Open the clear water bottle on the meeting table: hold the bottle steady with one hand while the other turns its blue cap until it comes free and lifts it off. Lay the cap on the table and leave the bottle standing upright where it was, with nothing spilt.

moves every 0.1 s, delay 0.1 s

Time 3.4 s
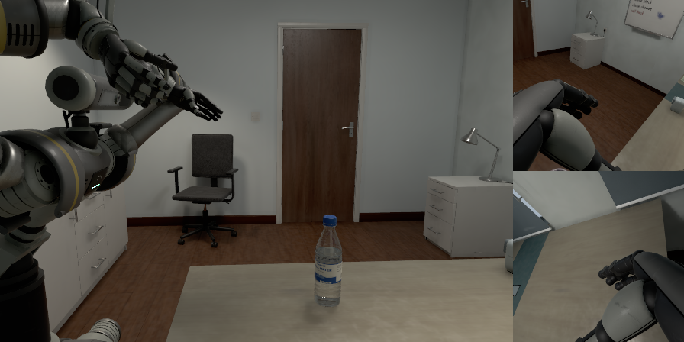C511 R467489386588541525506541409081t513490603i518589604m503590605r489590602l476588586e386484335 L469504481568564465454500411080t513510603i518411604m503411605r489410602l476412586e435491552

hold
R502505500500500501500 L502505500500500501500
R505514500e500507503 L505514500e507510500
R506521500500500501500e500517504 L507523500500500502500e511516501
R504521500e501524503 L513531501500500504500e517524501
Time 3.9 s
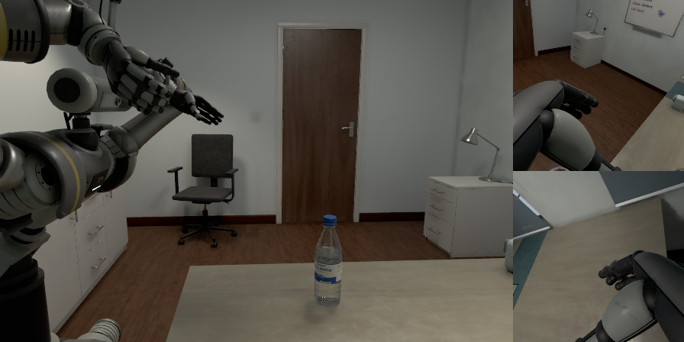C511 R468493386587542525506542409081t513490603i518589604m503590605r489590602l476588586e386485336 L470508481568565465454499411080t513510603i518411604m503411605r489410602l476412586e436492552

R498514500e499524501 L514530501500500505500e518525500
R491503500500500498500e494515501 L507517500e512516500
R492497500e493504501
hold
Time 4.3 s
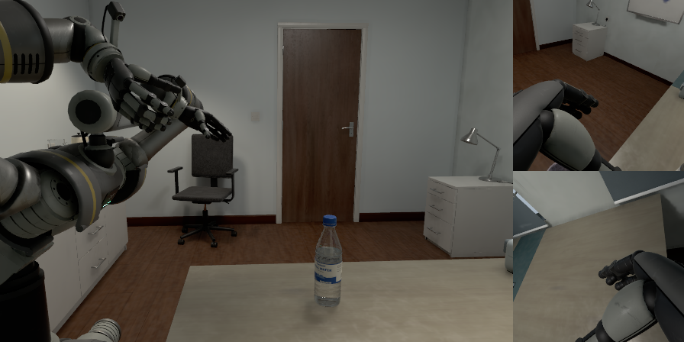C511 R467498386588541525506541409081t513490603i518589604m503590605r489590602l476588586e386494336 L475518481564568465454497411080t513510603i518411604m503411605r489410602l476412586e443502552

hold
hold
R501501500
hold
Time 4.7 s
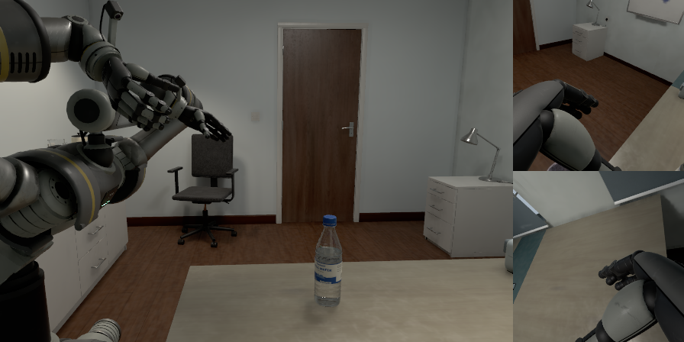C511 R467498386588541525506541409081t513490603i518589604m503590605r489590602l476588586e385494337 L475519481564568465454497411080t513510603i518411604m503411605r489410602l476412586e442502552

Ri501500500r500489501l500497502
Rm501500500r500467495l501480506
Ri502500500m502500500r501448474l505453495
Rr502455458l506448471
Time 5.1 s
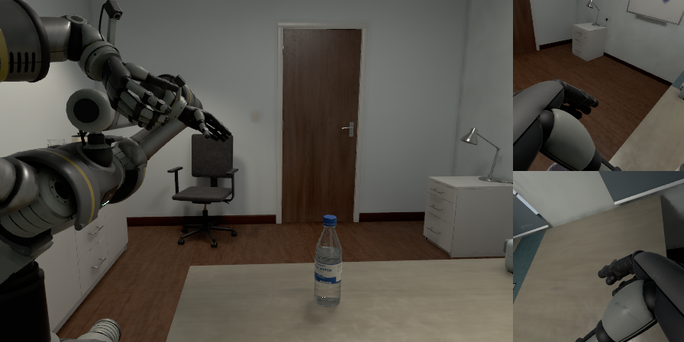C511 R467497386588541525506541409081t513490603i519589604m504590605r489568601l477576591e385494337 L475518481564568465454497411080t513510603i518411604m503411605r489410602l476412586e442501552

Rr502477459l504466461
Rr500495476l501490468
Rr500500492
Rr500500498
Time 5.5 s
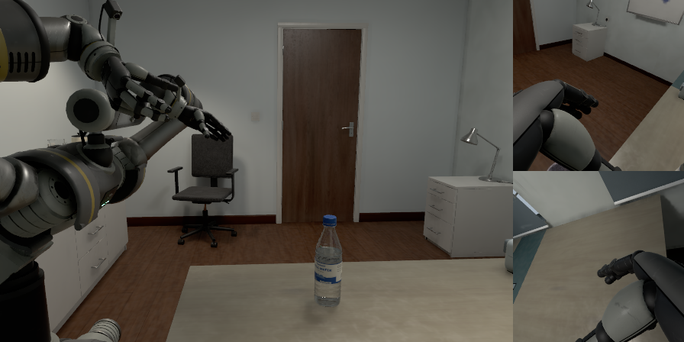C511 R467497386588541525506541409081t513489603i520589604m505590605r491534557l482532553e385494337 L475518481564568465454497411080t513510603i518411604m503411605r489410602l476412586e442501552

R502505496501497499500r501500499 L504503499499502500500
R505512490503492499500 L509508498498504500500
R509519483505488498500r500500499 L515514495498507500500
R512524480505484497500 L519518494498509500500
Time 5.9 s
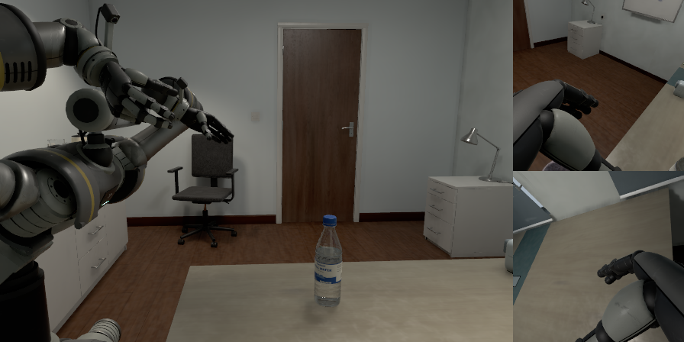C511 R468501383586539533514544411081t513489603i520589604m505590605r492534556l482533551e387500332 L478521480563567461451495413080t513510603i518411604m503411605r489410602l476412586e443504553

R513526481504483497500 L520520494497510500500
R514525484502483497500 L519519495496509500500
R516524487501483496500e560591494 L519519495496509499500
R519526489500483495500e555588508 L520520494496509498500
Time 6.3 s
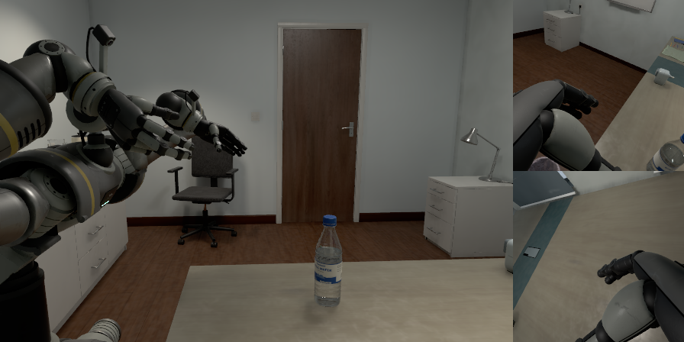C511 R474511377576533556538547420081t513489603i520589604m505590605r491534556l482533551e404534319 L486529478557565449439492421080t513510603i518411604m503411605r489410602l476412586e445513557

R521529490499483495500e533577515 L522521493496509499500
R523529493496483495500e516562517 L521520493496509499500
R525528497493483495500 L520520493495509498500
R529527503491484495500 L522522494495509498500
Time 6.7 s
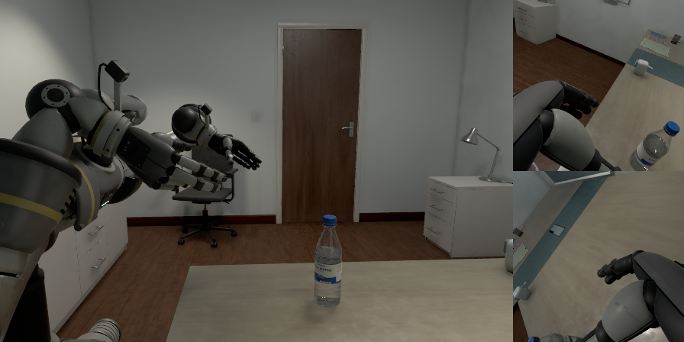C511 R483523373562530573561540432081t513489603i520589604m505590605r491534555l482533551e420567324 L495537474550561438428489431080t513510603i518411604m503411605r489410602l476412586e446523561

R531526510489486496500 L523522493495508498500
R532523515486487498500 L522521493495508497500e499518505
R533520520485489499500 L521520493495508497500
R533517525484491500500e511475494 L520520494495508497500
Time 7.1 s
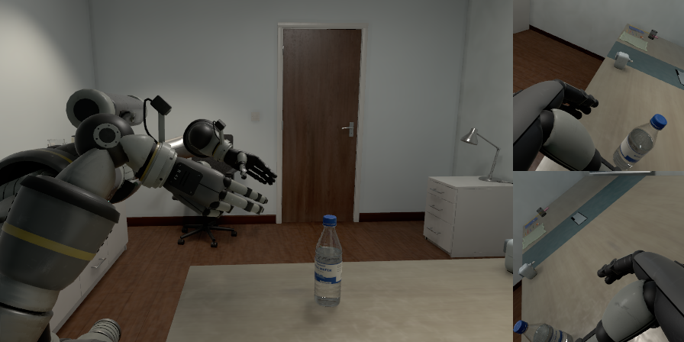C511 R496534379547542578576526440081t513489603i520589604m505590605r491534555l482533551e422576328 L504547471544554428420487442080t513510603i518411604m503411605r489410602l476412586e446532563

R532515527484493501500e520471497 L520520494495508497500
R529512527484495503500e531478504 L520519495495507498500
R527510527485496504500e543489515 L519518495495506498500
R529509531484497504500e552495526 L520519494495507497500
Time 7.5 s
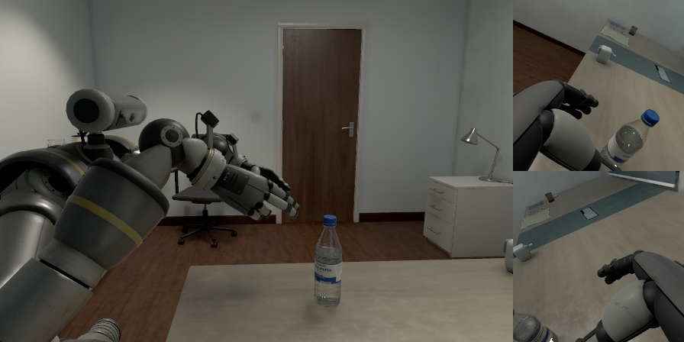C511 R507540389539558571581515443081t513489603i520589604m505590605r491534555l482533551e431566328 L512554468538548421414486451080t513510603i518411604m503411605r489410602l476412586e446540564

R530509535483497505500e556495534 L521521493495507496500
R530506537482497506500 L522521494495507496500
R529505538482498507500 L522521494494508496500
R528504539483499508500e543473538 L522521494494508496500
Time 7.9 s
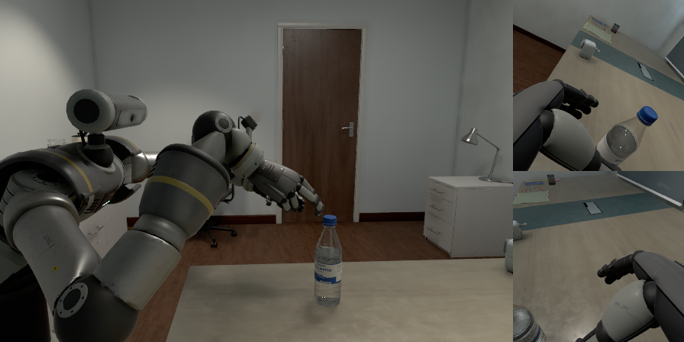C511 R521545405529579553583506445081t513489603i520589604m505590605r491534555l482533551e454563341 L522563465530539413408488463080t513510603i518411604m503411605r489410602l476412586e448548563

R527504539483500508500e535462534 L522521494495507496500
R526502537483500508500e529455535 L522521493495507495500
R525502538483500509500e526454539 L522521494494507495500e506525488
R525502539483501510500e523453545 L522522495494507495500e506529487
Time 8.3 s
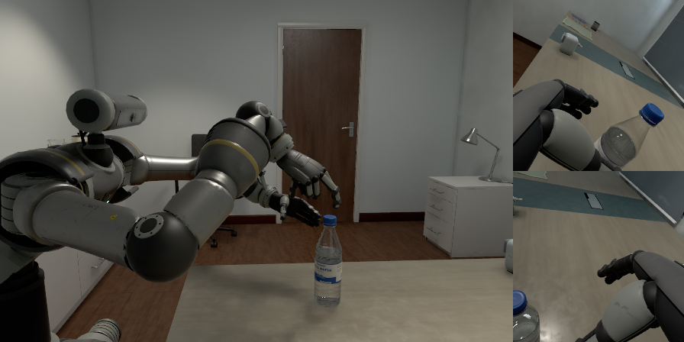C511 R532547421518593531583502444081t513489603i520589604m505590605r491534555l482533551e470548358 L531572462522530407404492475080t513510603i518411604m503411605r489410602l476412586e451556559

R525502538484501510500e519455551 L522523495494507495500e507526485
R522499534486501508500e514463552 L520519496495506495500e508518486
R518498529488501507500e509471549 L516514496496505496500e508510487
R514499522491501506500e505481541 L512512497497504497500
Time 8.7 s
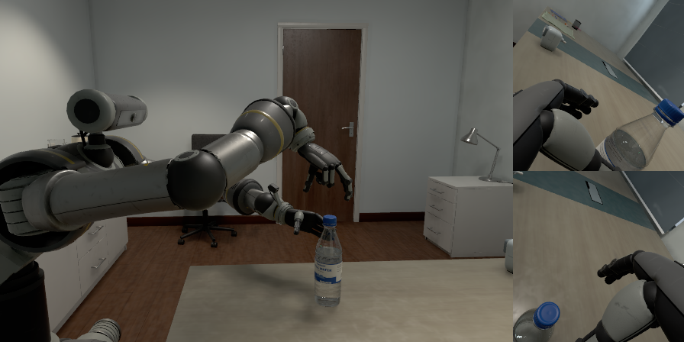C511 R542547436505600508582500443081t513489603i520589604m505590605r491534555l482533551e478529379 L540581460514521403401497485080t513510603i518411604m503411605r489410602l476412586e454566553

R510500515494501504500 L509509498498503498500
R505500507 L505505499499501499500
R502500503499500500500
hold
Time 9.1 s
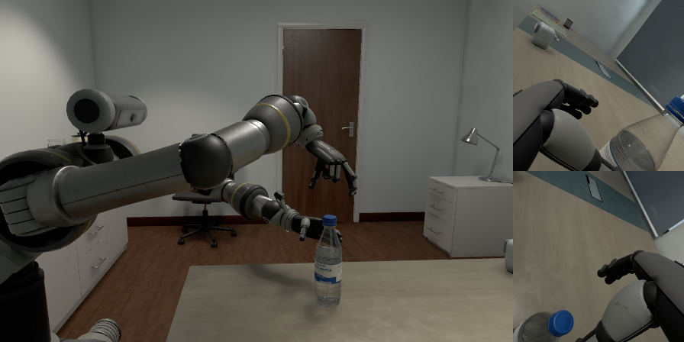C511 R545547441500600500581500442081t513489603i520589604m505590605r491534555l482533551e479524393 L543584459511518402401500489080t513510603i518411604m503411605r489410602l476412586e456566550

R500500500
hold
hold
R500500500500501500500t500503501i500494501m500497500 L501504482t500497501i500503501m500503500r500503500l500502501
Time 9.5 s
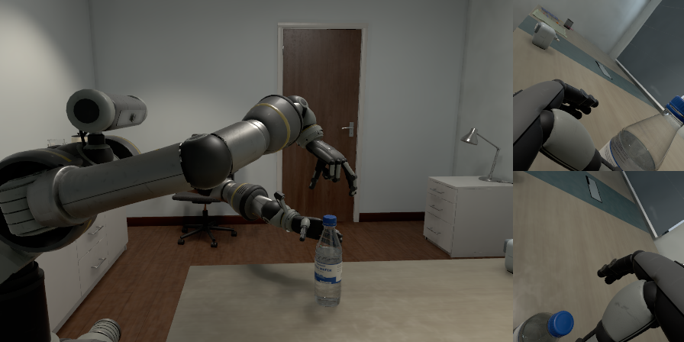C511 R545547441500600500581500442081t513489603i520589604m505590605r491534555l482533551e479524393 L543584459511518402401500488080t513510603i518411604m503411605r489410602l476412586e456567550

R500500500500502500500t500506501i500491501m500493500 L502508465t500496501i500505501m500505500r500505500l500503502
R500501499500503500500t500509501i500489501m500490500 L504510457t500495501m500505500r500505500
R500500500500503500500t500511501i500489500m500489500 L505508460t500495500i500505500m500505500r500505500e509525467
R500499501500502500500t500511500i500496500m500489500 L503505469t500494500i500505500m500505500r500505500l500503502e506519473
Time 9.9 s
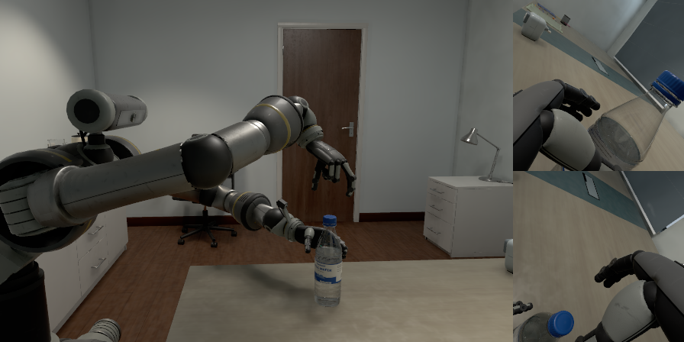C511 R545547441500600500580500439071t513497605i520579606m505582605r491534555l482533551e479524394 L544587445511518402401500489077t513506604i518416605m503415605r490415602l476415587e460574541

R500500500500502500500t500504500i500496500m500495500 L501503481t500495500i500505500m500505500r500505500l500504502e503512483
R500500500500503500500t500503500i500497500m500495500 L501501492t500494500i500505500m500505500r500505500
Ri500499500m500499500e499495502 Lt500494500i500505500m500505500r500505500l500503501
R500500500500502500500t500511500i500497500m500495500r500500499l501500499 Lt500495500i500505500m500505500r500505500l500503501
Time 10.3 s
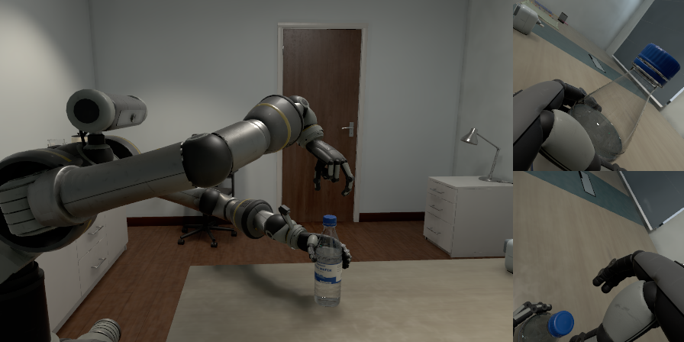C511 R545547441500600500577500436057t513504605i520573605m505573605r491534555l482533551e480524395 L545588438511518402401500489064t513499604i518422605m503421605r490421602l476419589e462580533

R499500500500503500500t500500499i500499500m500499500r501500500e498494501 L500500500t500494500i500505500m500505500r500505500
R500501500500503500500t500501500r500500501 Lt500495500i500505500m500505500r500505500l500503501
R501500500500502500500r500500501 Lt500495500i500505500m500505500r500505500l500506502
R500500500500502500500 Lt500501500i500505500m500505500r500505500l500509502
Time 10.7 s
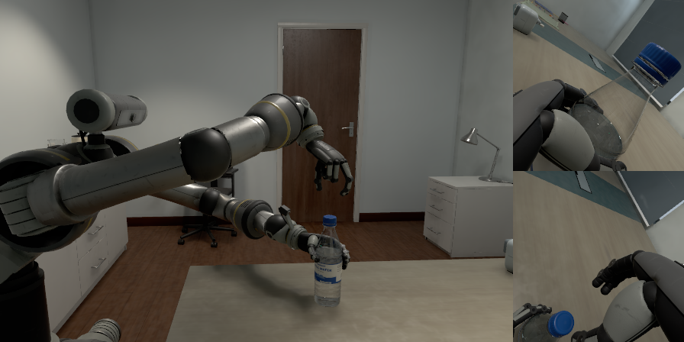C511 R545547441500600500575500434052t513507604i520572605m505571605r492534555l482533550e479521396 L545588438511518402401500489054t513494604i518428605m503427605r490426602l477421590e462580533

R499500500500503500500 Li501500500m500505500r500499500l500508501
R500500500 Li500499500m500505500r500499500l500501500
R500502500500503500500 Lm500505500
R498514500500509500500 Lm500505500
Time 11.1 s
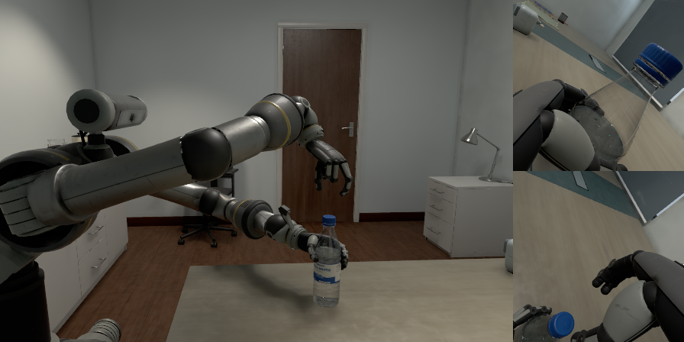C511 R545547441500600500573500432053t513507605i520572605m505572605r492534556l482533550e479521397 L545588438511518402401500489053t513497604i518430605m504432605r490427602l476428591e462580533

R497528500500516500500e502506508 Lt500485500i500507500m500503500r500502500l501502501
R498534500500519500500e502505511 L500503500t501471496i500514498m500506498r500503500
R499530500500519500500e502504514 L498505500t502461492i500520497m500509497r500505500l500503501
R499523500500518501500e502506516 L497507500t501465492m500511497r500505500
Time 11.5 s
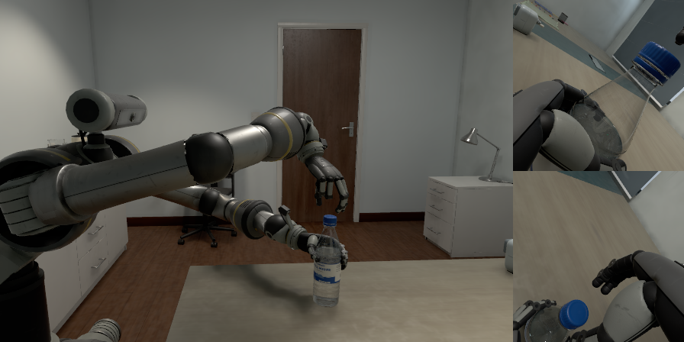C511 R544558441500600500555500416053t513507605i520572605m505572605r492534556l482533550e480523400 L545588438511518402401500489045t514491604i518433605m504433606r490428602l477426592e461580533

R500515500500516500500e502504516 L497508500t501465491i499519496m500515496r500506500
R500507500500510500500e500501510
R501502500 Lt499466491l500503501
Li499517497r500505499
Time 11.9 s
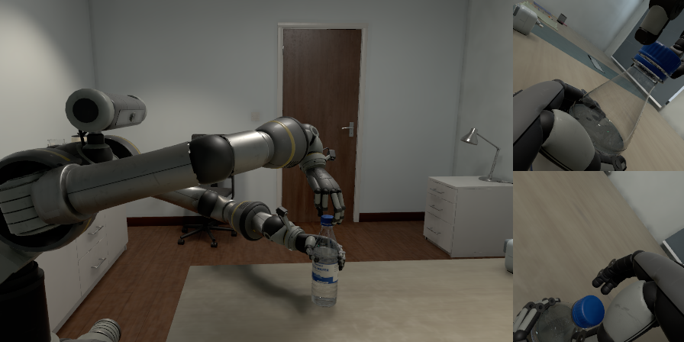C511 R544564441500600500537500407053t513507605i520572605m505572605r492534556l482533550e480525405 L544589437511517402401501489042t515490604i518435604m504434605r490430602l477427592e461582533

R501500500500500500500
R501500500t500501500i500499500m500498500
R500501500t500504500i500496500m500495500
R500502501
